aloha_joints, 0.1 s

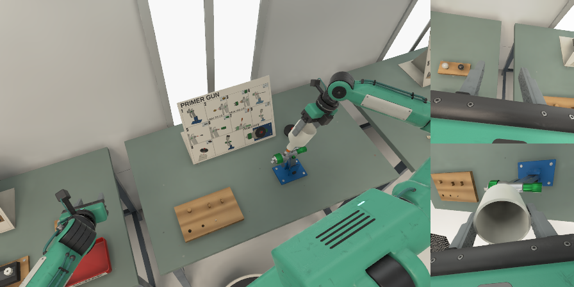R joints 60 86 -59 118 104 -78 -143, 460 -403 323, 8 34 -94, -11 -93 -35, 73. L joints 113 71 -124 122 47 -39 -122, 616 323 338, 74 -20 -64, -27 -96 0, 53. Torso joints 817. Base. Camera 114 189 1180, 46 -29 -84, -55 -84 -1
[1.974, 1.239, -2.168, 2.133, 0.828, -0.683, -2.124, 0.48, 1.053, 1.502, -1.024, 2.057, 1.813, -1.365, -2.491, 0.67, 0.817, 0.000, 0.000, 0.000]

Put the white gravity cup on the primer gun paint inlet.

[1.974, 1.239, -2.168, 2.133, 0.828, -0.683, -2.124, 0.48, 1.047, 1.496, -1.028, 2.060, 1.801, -1.360, -2.485, 0.57, 0.817, 0.000, 0.000, 0.000]
